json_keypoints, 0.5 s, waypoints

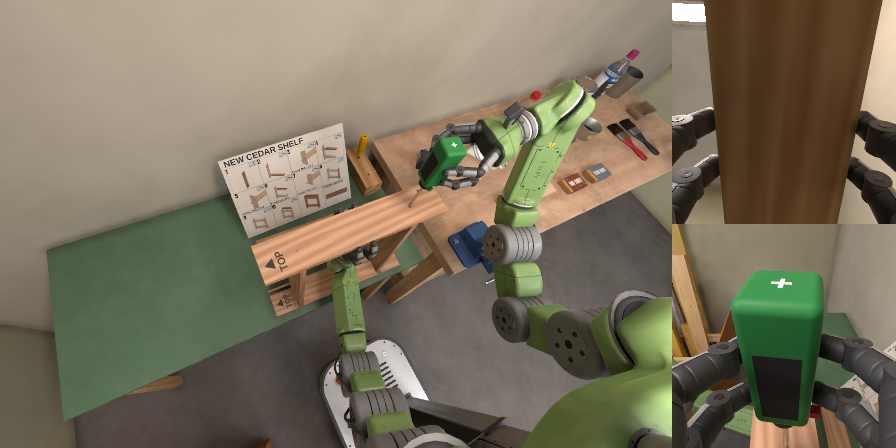R 474 -105 579, 7 95 -32, 100 -7 2, 35, tips 19 -24 146, 18 26 144, -18 24 144, -18 -27 146. L 479 44 407, 0 0 100, 100 -5 0, 86, tips 19 52 146, 18 -50 146, -18 -51 146, -18 51 147. Base. Camera 273 283 1035, 34 -29 -90, -45 -89 11
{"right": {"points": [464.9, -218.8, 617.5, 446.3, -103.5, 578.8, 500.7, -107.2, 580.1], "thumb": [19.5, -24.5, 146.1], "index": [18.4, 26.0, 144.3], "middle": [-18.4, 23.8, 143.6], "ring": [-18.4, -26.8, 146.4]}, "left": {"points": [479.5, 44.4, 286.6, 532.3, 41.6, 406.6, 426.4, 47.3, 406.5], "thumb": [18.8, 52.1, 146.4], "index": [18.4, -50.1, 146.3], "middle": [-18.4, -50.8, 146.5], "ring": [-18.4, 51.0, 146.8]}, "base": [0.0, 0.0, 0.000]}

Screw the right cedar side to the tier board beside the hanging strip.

{"right": {"points": [463.4, -217.8, 605.0, 450.2, -103.6, 565.3, 490.1, -105.6, 566.4], "thumb": [18.7, 18.0, 120.3], "index": [18.4, -28.3, 108.9], "middle": [-18.4, -28.2, 110.5], "ring": [-18.4, 29.2, 107.4]}, "left": {"points": [480.9, 44.1, 285.4, 527.1, 41.5, 405.2, 435.6, 46.8, 405.6], "thumb": [18.8, 50.2, 146.5], "index": [18.4, -46.4, 146.3], "middle": [-18.4, -47.2, 146.4], "ring": [-18.4, 45.2, 146.4]}, "base": [0.0, 0.4, 0.000]}
